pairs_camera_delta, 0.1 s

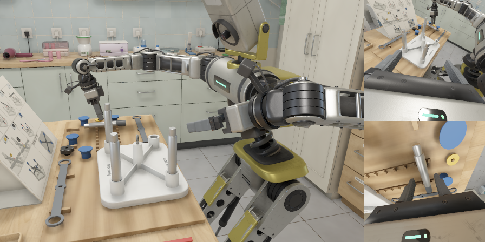R -334 -25 1270, 24 88 41, -26 -34 90, 48. L 67 -1 658, -61 13 78, 75 -22 62, 110. Base. Camera 507, 2 -94 -35

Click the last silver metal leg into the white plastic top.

R: position x=+0 y=+24 z=+9 | base forward=+0 left=+0 turn_left=+0.0
